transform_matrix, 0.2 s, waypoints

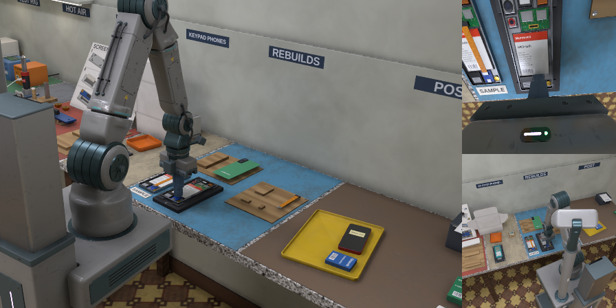R 380 16 37, 0 0 -100, -15 -99 0, 0. Base. Camera -716 -830 771, 78 48 -40, 53 -85 3
matrix: 0.989 -0.147 0.002 0.380 -0.147 -0.989 0.001 0.016 0.002 -0.001 -1.000 0.037; gripper: 0.000
base: 0.000 0.000 0.000

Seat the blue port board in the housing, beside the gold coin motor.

matrix: 0.989 -0.147 0.002 0.380 -0.147 -0.989 0.001 0.016 0.002 -0.001 -1.000 0.041; gripper: 0.030
